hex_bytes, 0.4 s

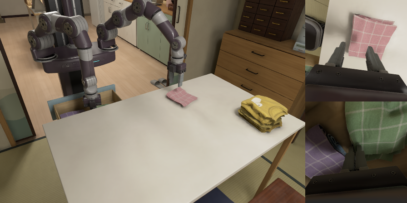R -314 750 970, -1 100 1, 96 0 29, 7. L 153 560 1039, 4 100 -4, 72 -5 -69, 53. Base. Camera 1420, 2 56 83, 100 -4 0

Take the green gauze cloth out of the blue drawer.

8168187C78097F47EFEEB800800800800800800703800800800
